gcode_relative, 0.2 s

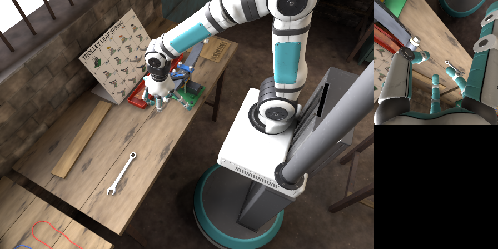R 462 80 1127, 7 -1 -100, 19 98 0, 51, tips 0 -34 146, 113 -37 129, 19 27 147, -19 27 147, -113 -36 129. Base. Camera 94 580 1923, 24 -47 -85, -89 -45 0

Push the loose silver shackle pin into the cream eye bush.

G91 G1 X5.5 Y26.3 Z23.9 A0.0 B0.0 C0.0 S50.6
M100 (thumb) 0.0 1.2 0.0
